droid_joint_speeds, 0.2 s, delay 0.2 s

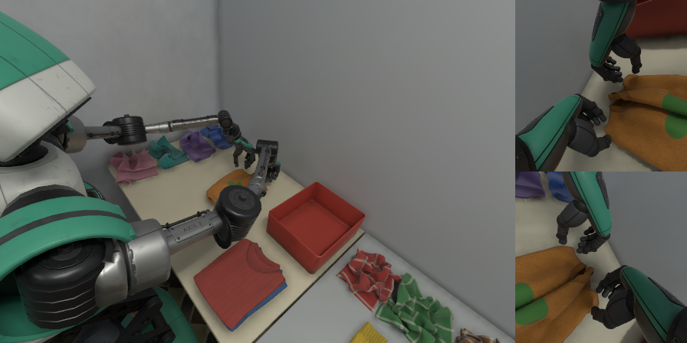R joints 83 6 -80 45 69 -58 7, 661 7 48, -14 -10 -99, 83 53 -17, 25, tips 14 27 124, 21 67 125, 4 67 125, -12 67 122, -28 69 109. L joints 70 24 -55 60 60 -68 -7, 657 138 51, -14 9 -99, -83 54 17, 25, tips 15 -27 124, 21 -67 126, 4 -67 125, -12 -68 121, -28 -69 110. Torso joints 229. Base. Camera 110 -499 707, 55 54 -63, 74 -67 8

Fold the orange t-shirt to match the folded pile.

[-0.08, 0.00, 0.00, -0.02, -0.03, 0.11, -0.07, 0.74, 0.000, 0.000, 0.000, 0.000, 0.000, 0.000, 0.000, 0.000, 0.000, 0.000, 0.000, 0.000, 0.000, 0.000, 0.000, -0.06, -0.02, -0.01, -0.02, -0.03, 0.07, 0.00, 0.74, 0.000, 0.000, 0.000, 0.000, 0.000, 0.000, 0.000, 0.000, 0.000, 0.000, 0.000, 0.000, 0.000, 0.000, 0.000, 0.000, 0.000, 0.000, 0.00]
